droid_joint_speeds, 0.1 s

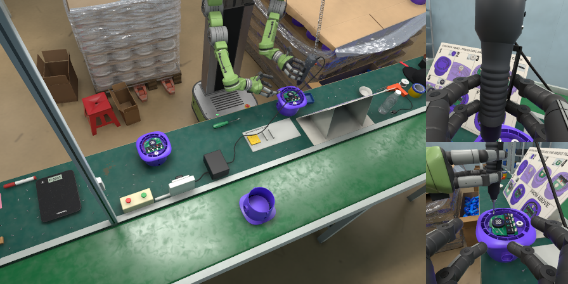R joints 10 -16 70 36 109 -111 35, 524 -31 182, 13 94 -30, 99 -14 2, 86, tips 18 -51 147, 18 51 147, -18 21 147, -18 -21 147. L joints -37 -53 80 60 70 69 -11, 537 122 242, 93 37 -1, 37 -92 9, 36, tips 19 25 151, 18 -27 148, -18 -27 145, -18 16 146. Torso joints 680. Base. Camera 1423 -847 1400, -47 27 -84, 38 92 8

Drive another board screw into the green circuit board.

[0.00, 0.00, 0.00, 0.00, 0.00, 0.00, 0.00, 0.31, 0.000, 0.000, 0.000, 0.000, 0.000, 0.000, 0.000, 0.000, 0.000, 0.000, 0.000, 0.000, 0.00, 0.00, 0.00, 0.00, 0.00, 0.00, 0.00, 0.83, 0.000, 0.000, 0.000, 0.000, 0.000, 0.000, 0.000, 0.000, 0.000, 0.000, 0.000, 0.000, 0.000, 0.000, 0.000, 0.00]
